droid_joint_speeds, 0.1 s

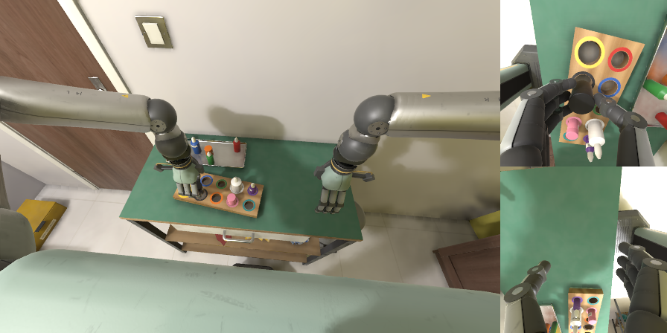R joints 104 45 -116 125 -72 0 -12, 415 -205 941, -1 0 -100, -100 0 1, 105, tips 0 -62 145, 23 60 147, 0 60 147, -23 60 147. L joints 100 47 -120 122 -66 -6 -20, 423 228 898, 0 -2 -100, 100 -1 0, 33, tips 0 24 144, 23 -20 145, 0 -27 147, -23 -21 145. Torso joints 778. Base. Head 5 56. Camera 125 7 1492, 55 5 -83, 9 -100 0

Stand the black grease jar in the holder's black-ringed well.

[0.00, 0.00, 0.00, 0.00, 0.00, 0.00, 0.01, 0.16, 0.000, 0.000, 0.000, 0.000, 0.000, 0.000, 0.000, 0.000, 0.000, 0.000, 0.000, 0.000, -0.09, -0.02, -0.02, -0.07, 0.06, -0.07, -0.05, 0.85, 0.000, 0.000, 0.000, 0.000, 0.000, 0.000, 0.000, 0.000, 0.000, 0.000, 0.000, 0.000, 0.000, 0.000, 0.000, 0.00, 0.00, 0.00]
